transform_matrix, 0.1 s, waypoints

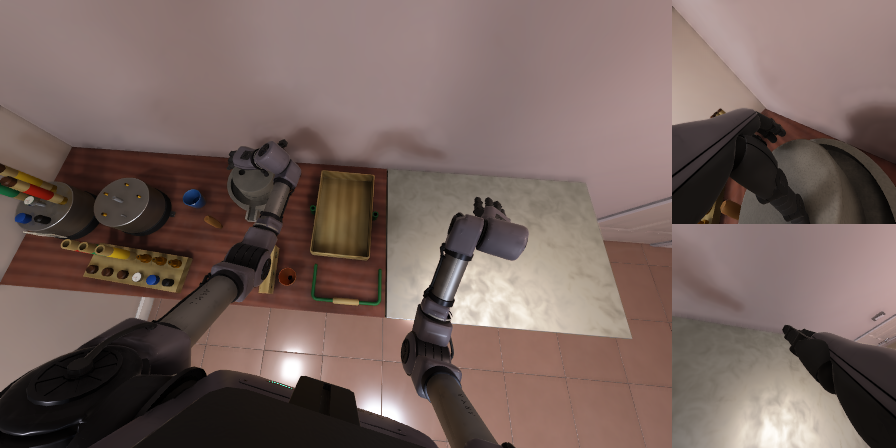R 504 -319 1088, 0 0 -100, 87 -49 0, 29, tips 55 104 74, 30 143 97, 5 154 102, -20 143 101, -44 120 89. L 577 434 1001, 4 24 -97, -17 -95 -25, 96, tips 13 16 120, 26 -105 124, 5 -107 125, -16 -107 122, -40 -102 103. Base. Camera 210 13 1722, 30 8 -95, 26 -97 0
right matrix: 0.493 0.870 0.003 0.504 0.870 -0.493 0.001 -0.319 0.003 0.001 -1.000 1.088; gripper: 0.029; thumb: 0.055 0.104 0.074; index: 0.030 0.143 0.097; middle: 0.005 0.154 0.102; ring: -0.020 0.143 0.101; little: -0.044 0.120 0.089
left matrix: 0.985 -0.169 0.043 0.577 -0.174 -0.954 0.242 0.434 0.000 -0.246 -0.969 1.001; gripper: 0.096; thumb: 0.013 0.016 0.120; index: 0.026 -0.105 0.124; middle: 0.005 -0.107 0.125; ring: -0.016 -0.107 0.122; little: -0.040 -0.102 0.103
base: 0.000 0.000 0.000

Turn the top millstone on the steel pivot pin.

right matrix: 0.501 0.866 -0.006 0.504 0.866 -0.501 0.009 -0.319 0.005 -0.009 -1.000 1.088; middle: 0.005 0.153 0.103; ring: -0.020 0.145 0.097; little: -0.044 0.122 0.085
left matrix: 0.985 -0.169 0.046 0.576 -0.175 -0.957 0.233 0.433 0.005 -0.238 -0.971 1.001; thumb: 0.017 0.016 0.120; middle: 0.005 -0.106 0.126
